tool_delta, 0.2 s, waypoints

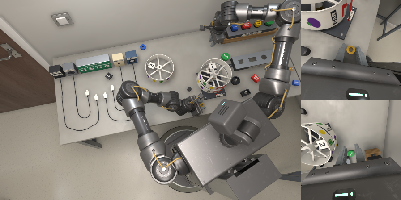R 346 1088 664, 0 100 0, -20 0 98, 24. L 305 1250 338, 66 71 25, 36 -1 -93, 31. Base. Camera 1269, 0 96 28, 100 0 0

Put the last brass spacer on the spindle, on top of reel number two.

R500500500 L500500500500500500469 B500500500
